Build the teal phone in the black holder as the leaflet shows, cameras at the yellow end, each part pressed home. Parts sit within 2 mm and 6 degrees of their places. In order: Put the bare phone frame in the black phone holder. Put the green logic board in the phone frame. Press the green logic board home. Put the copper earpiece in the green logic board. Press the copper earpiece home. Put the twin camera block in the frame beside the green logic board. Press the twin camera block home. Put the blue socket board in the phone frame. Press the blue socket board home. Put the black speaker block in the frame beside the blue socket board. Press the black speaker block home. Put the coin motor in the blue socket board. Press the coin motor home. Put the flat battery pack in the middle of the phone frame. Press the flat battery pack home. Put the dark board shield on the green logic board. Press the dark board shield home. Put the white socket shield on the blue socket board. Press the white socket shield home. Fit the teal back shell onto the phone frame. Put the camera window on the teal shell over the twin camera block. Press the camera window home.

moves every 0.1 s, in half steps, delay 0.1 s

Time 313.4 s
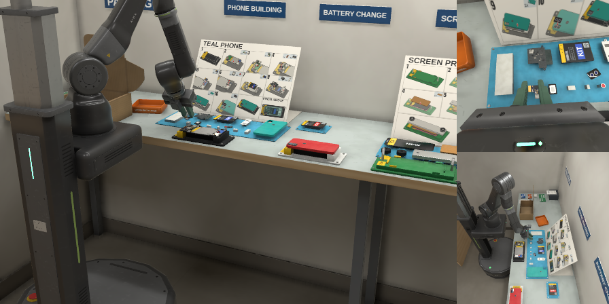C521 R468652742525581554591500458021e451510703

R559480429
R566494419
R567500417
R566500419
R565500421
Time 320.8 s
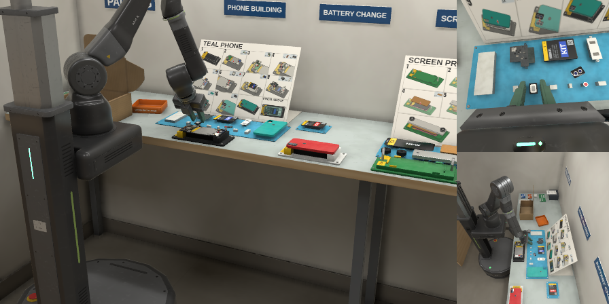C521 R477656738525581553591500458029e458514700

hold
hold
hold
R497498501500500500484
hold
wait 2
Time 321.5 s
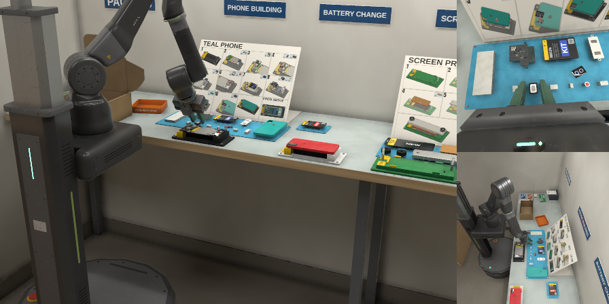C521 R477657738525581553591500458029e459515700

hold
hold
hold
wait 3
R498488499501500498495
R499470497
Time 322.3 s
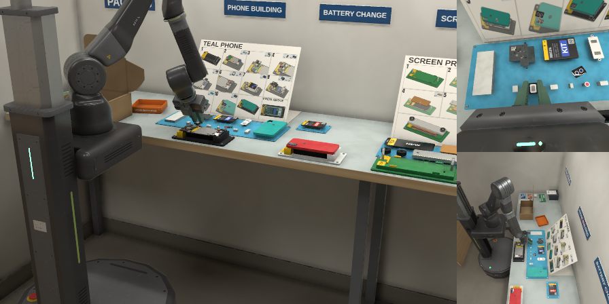C521 R477656738525581553591500458017e459515700

R506458479
R520454447
R535464419
R543482403
R546496396
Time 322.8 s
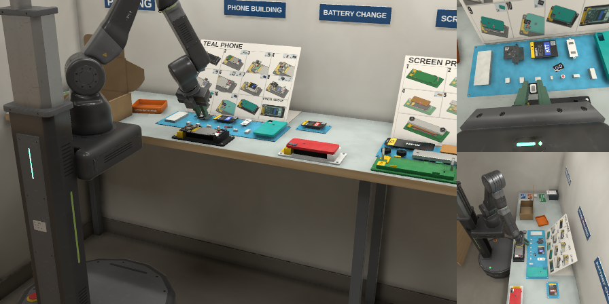C521 R482647725525580554591500458017e451507691

R547500394
R543504403
R534508416
R526512439
R515520467
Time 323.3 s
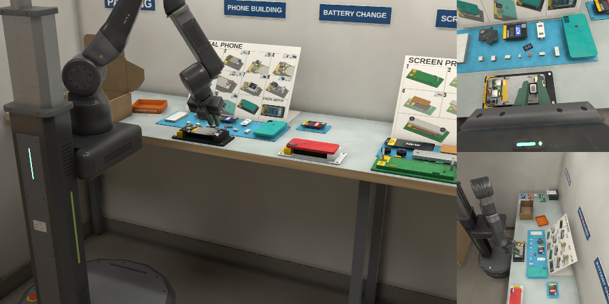C521 R493648699525580554591500458017e456508674

R505520487
R500510496
hold
hold
R499502502
R499506502
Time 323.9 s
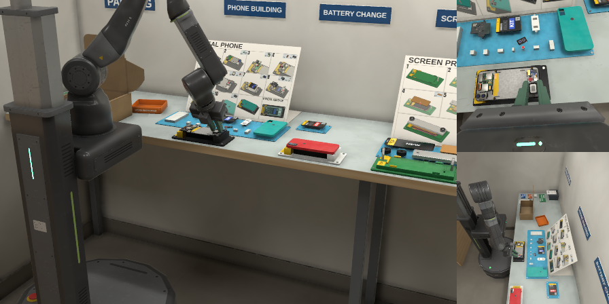C521 R495651696525581554591500458017e460511671

R499506502
R499504502
hold
hold
R498500499
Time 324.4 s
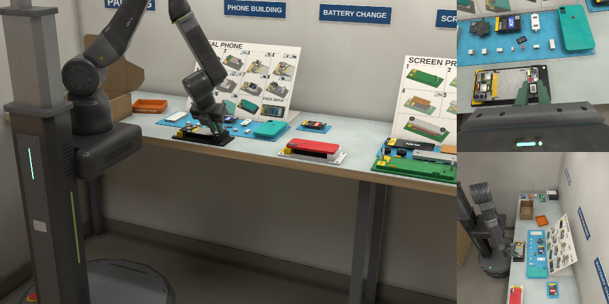C521 R495652696525581554591500458017e461513671

hold
R500500500499500502510
R499500502499500502506
hold
hold
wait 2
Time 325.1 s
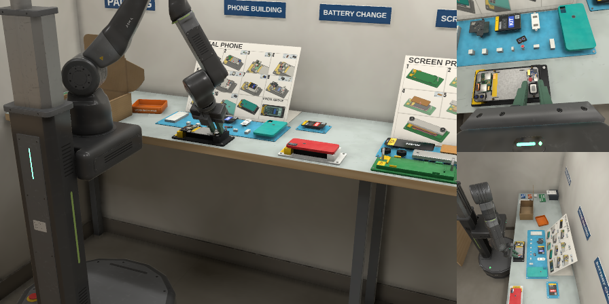C521 R494652697524581554591501458026e461513671

hold
R498494499
R498488499
hold
hold
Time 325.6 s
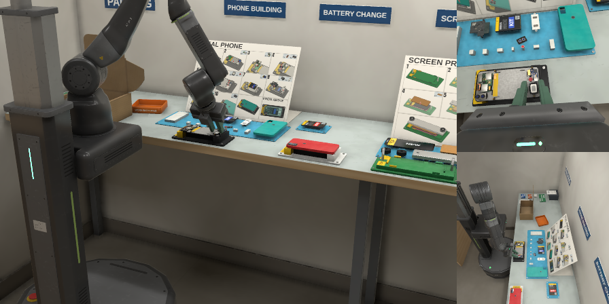C521 R495651696525581553591501458023e460512671

hold
R499498502498500499484
hold
hold
R498500499
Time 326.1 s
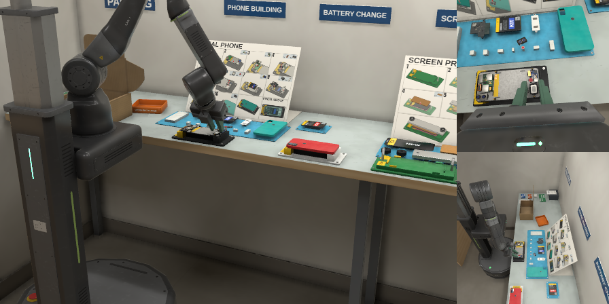C521 R495651696525581553591500458019e459511672

hold
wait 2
R499506502
R499512502
R501518503
R502522505
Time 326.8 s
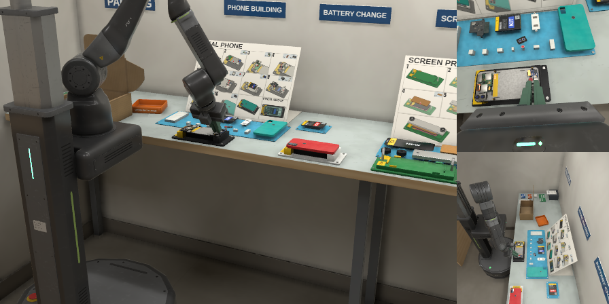C521 R495652696525581553591500458004e460512671

R502522505500500500500
hold
hold
hold
R501514503
R499504502
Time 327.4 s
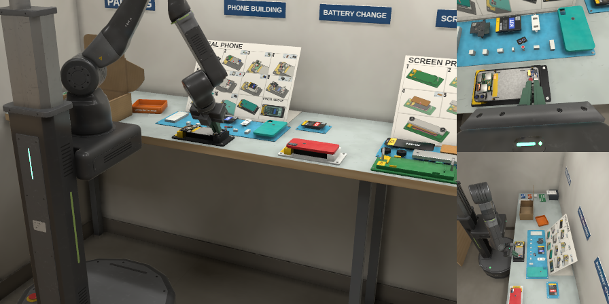C521 R495652696526580554591500458004e461513670

R500504500
hold
hold
R501486507498500499517
R503472520
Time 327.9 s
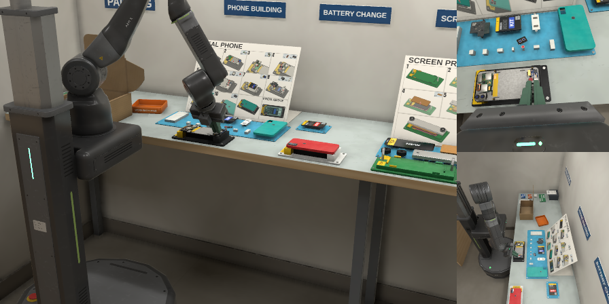C521 R495652696525581554591500458004e461512671

R510472550
R516482578
R522492594
R521498596
R518508583
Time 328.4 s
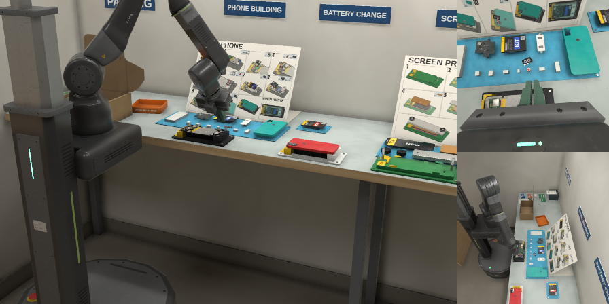C521 R499647714525581553591500458004e456509682

R513516563
R509524536
R502526514
R499516502
R498504499
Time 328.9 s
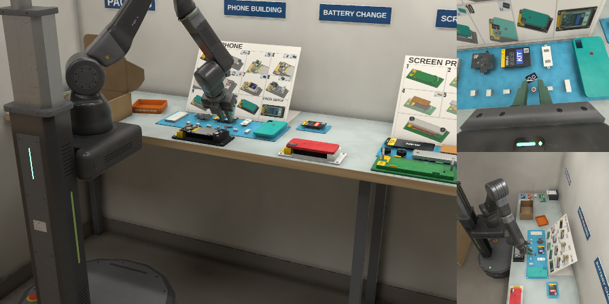C521 R502652726525581553591500458021e460514692

hold
hold
R498508499
R498516499
R498518499
R498514499
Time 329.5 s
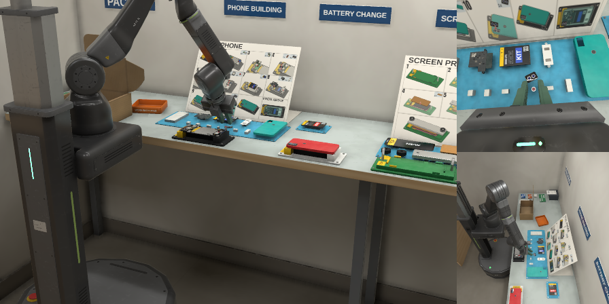C521 R502654726525581553591500458021e462516692

R498508499500500500500
hold
hold
hold
R498498499500500500488
hold
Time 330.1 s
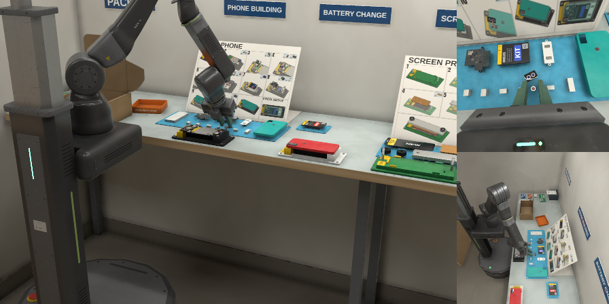C521 R502656726525581553591500458021e464517692

hold
hold
R498492499500500500497
R498476499
R494462486
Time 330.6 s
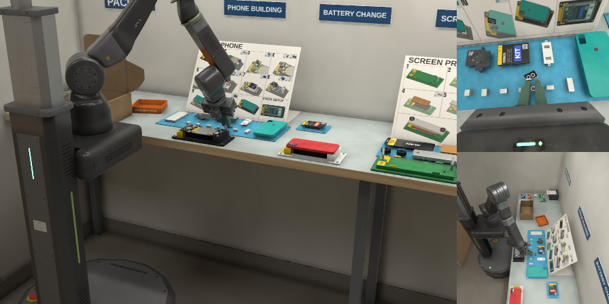C521 R503655726525581553591500458009e464517692

R488452462
R481458436
R476478418
R476498418
R480508429
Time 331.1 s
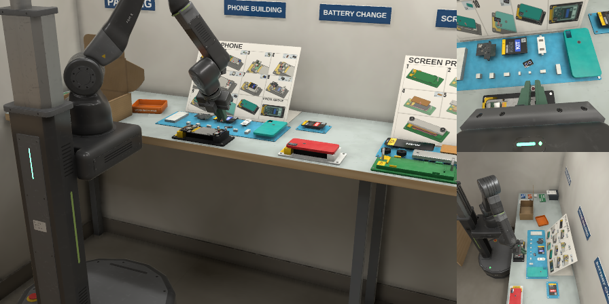C521 R498647711525581553591500458009e456509683

R484514452
R490520475
R496516491
R499508497
hold
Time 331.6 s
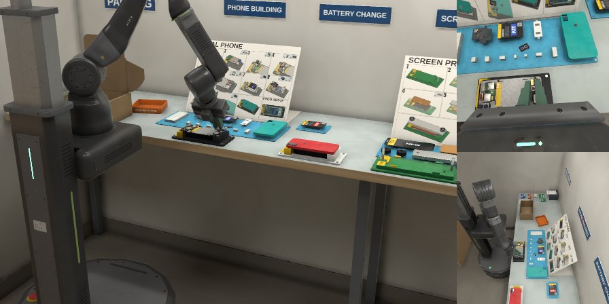C521 R496650702525581553591500458009e459511675

hold
hold
R499502502497500492500
R499506502495500488500
R498506499496500491500
R497504501
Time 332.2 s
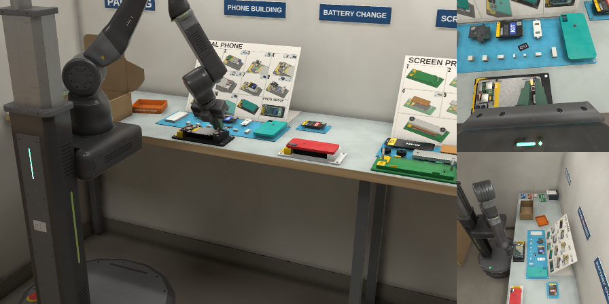C521 R496651702528581552591496458009e460512675

hold
hold
R498500499500500500506
hold
hold
hold
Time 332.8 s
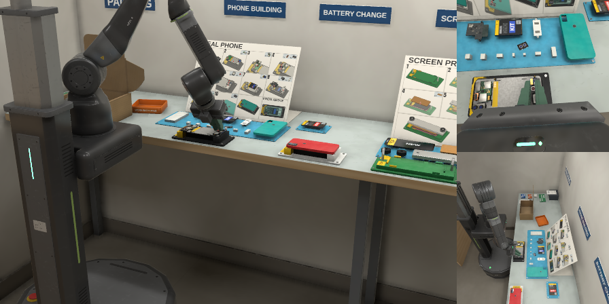C521 R496652702530581551590493458010e460512675

R499500502
R499496502504500506500
R500492500505500512500
R498494499504500509500
hold
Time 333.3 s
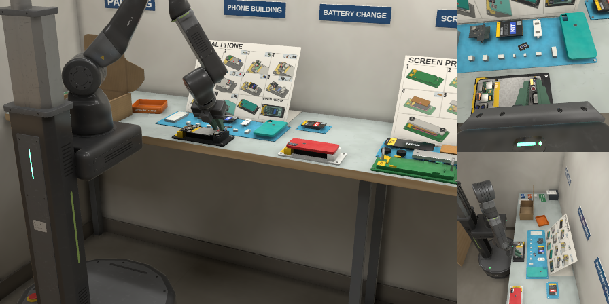C521 R496651702526581553591498458015e460512675

hold
hold
R495498502500500500485
R491498504
hold
R496500503
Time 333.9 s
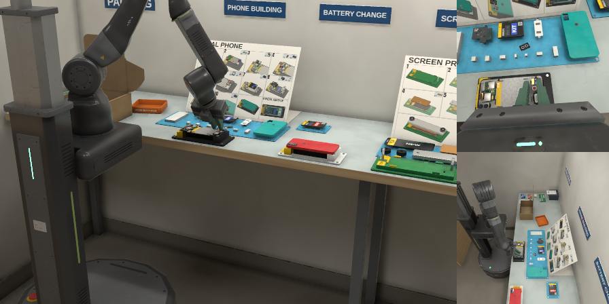C521 R495651702525581554591500458013e460511675

R497506501
R499512502
R501516503
R502522505
hold
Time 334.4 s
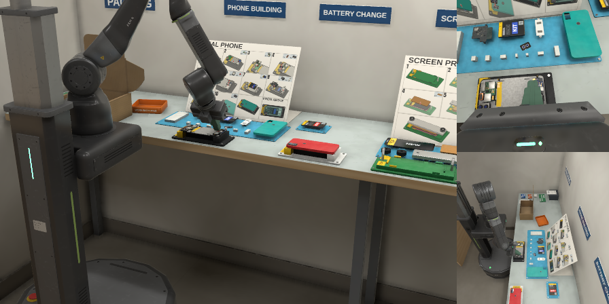C521 R495652702525580554591500458000e461512675

R502522505
hold
hold
R501512503
R500504500
R498502499
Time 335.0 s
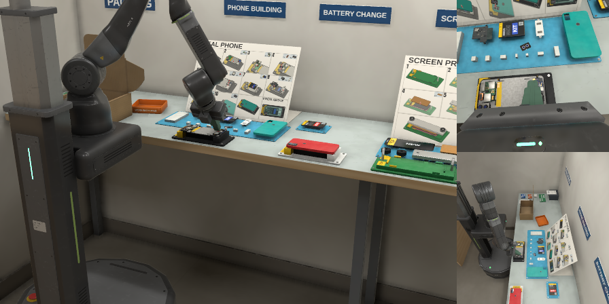C521 R495652702525580555591500458000e461513674

R500502500497502501500
hold
hold
R500484509498500499540
R503470524498500499540
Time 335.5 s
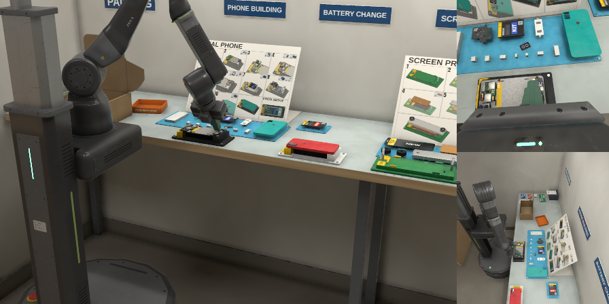C521 R495652702525581554590500457000e461512675

R506470559500500500540
R511484593501500498540
R514494613501498498540
R514498617503500499540
R514498617503500499540
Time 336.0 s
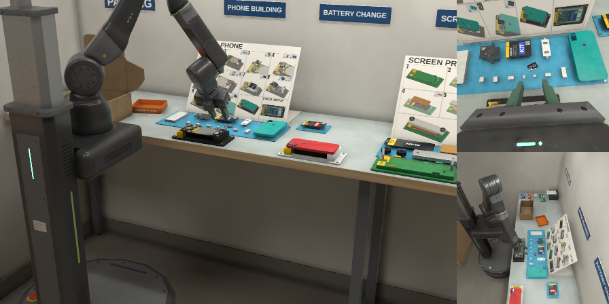C521 R498647721525581554591500458046e455509688

R513500612503500499524
R512506596
R509514574
R504522545
R499526520
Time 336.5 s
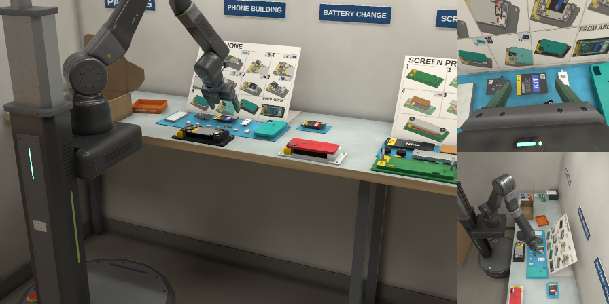C521 R502648748526580555590500457091e455513705

R500516504
hold
hold
hold
hold
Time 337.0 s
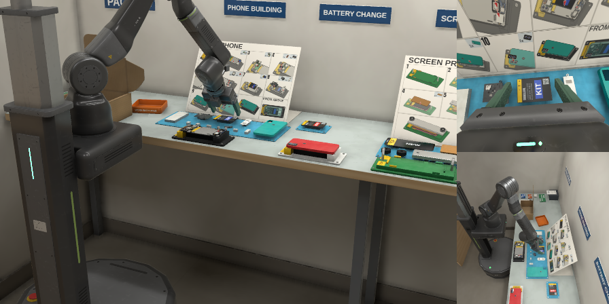C521 R502652751526580555590500457091e457517707

hold
hold
R496498498
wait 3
R498508499
R499516497
R499518497
R498514499
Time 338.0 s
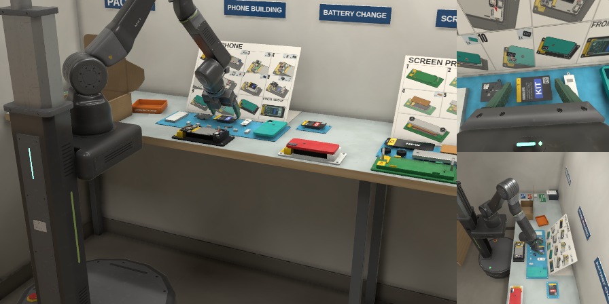C521 R502655750526580555591500457091e459518707

R498508499
hold
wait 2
R498498499500500500484
hold
hold
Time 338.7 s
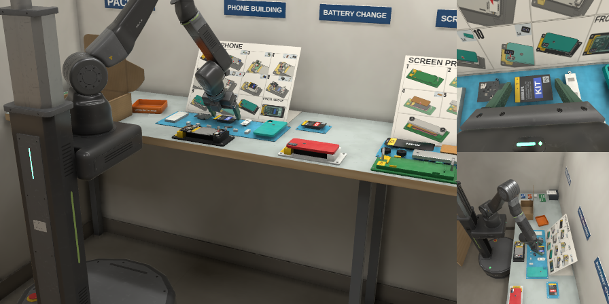C521 R502656750526580555590500457091e461519707

hold
hold
hold
R496488498500500500495
R496468495
R488454476
